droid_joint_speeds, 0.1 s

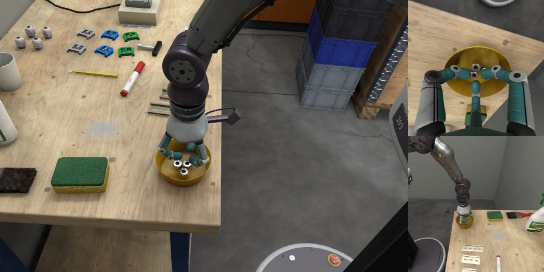R joints 11 65 86 28 -85, 471 -77 33, 0 0 -100, 27 96 0, 18, tips 0 -16 110, 13 8 110, -13 8 111. Torso joints 799. Camera 444 342 544, -1 -68 -73, -100 -4 5

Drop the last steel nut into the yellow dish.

[0.00, 0.00, 0.00, 0.00, 0.00, 0.82, 0.000, 0.000, 0.000, 0.000, 0.000, 0.000, -0.017, 0.006, 0.002, 0.000]
